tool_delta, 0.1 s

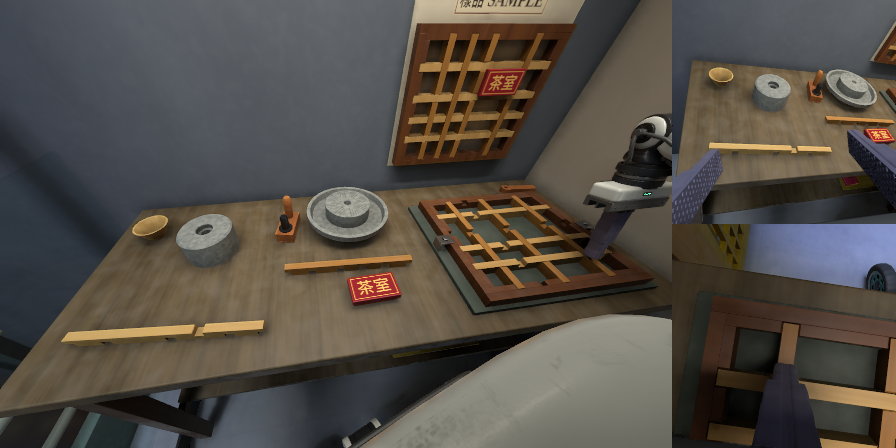R 599 395 343, 5 97 -24, -99 1 -14, 0. L -389 116 -45, 21 55 81, 93 -38 1, 128. Base. Head -26 42. Camera 1247, 0 67 74, 100 0 0

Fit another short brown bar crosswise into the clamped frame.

R499500501499500500501 L501502501500500500500 B500500500
